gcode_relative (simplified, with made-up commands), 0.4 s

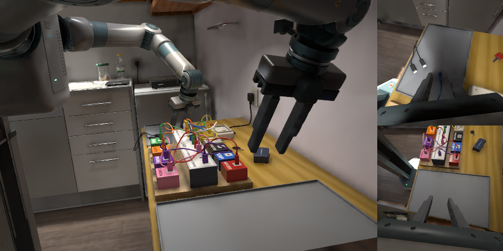R 561 -374 211, -18 39 -90, 98 4 -18, 46. L 487 383 51, -22 49 -85, 91 41 0, 46. Base. Camera 333 -862 400, 16 95 -26, 98 -18 -6

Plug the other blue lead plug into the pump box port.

T2 G91 G1 X-0.4 Y-2.1 Z-15.8 A1.1 B0.5 C-0.5 S22.2
